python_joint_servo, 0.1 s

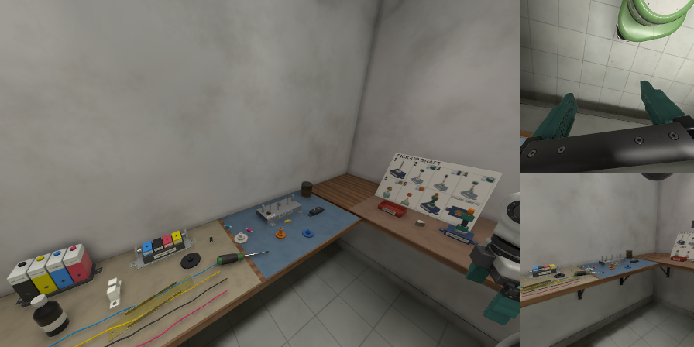R joints 156 117 -119 111 -71 55 122, 207 -391 1118, 0 0 -100, 0 100 0, 94. Torso joints 567. Base. Camera 493 117 1526, 51 -78 -37, -84 -55 0
arm.servo_j([2.714, 2.038, -2.083, 1.931, -1.239, 0.965, 2.129])
arm.gripper.move(0.094)
torso.move(0.567)
base.move(0.000, 0.000, 0.000)

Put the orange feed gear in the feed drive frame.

pass
